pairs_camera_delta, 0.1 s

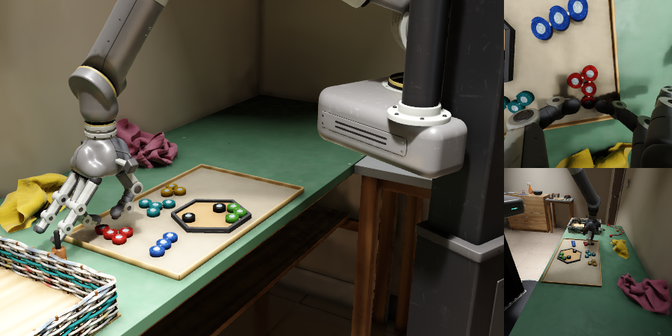R -292 103 1292, -2 94 34, -71 22 -67, 24, tips 0 -25 158, 30 123 159, 0 22 160, -30 124 158. Camera 589, 0 -94 -35

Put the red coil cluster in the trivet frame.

position x=-1 y=+3 z=+0 rotation rx=+0.0 ry=+0.0 rz=+0.1 thumb thumb_x=+0 thumb_y=+0 thumb_z=+0 index index_x=+0 index_y=+3 index_z=-3 middle middle_x=+0 middle_y=+0 middle_z=+0 ring ring_x=+0 ring_y=+1 ring_z=-1
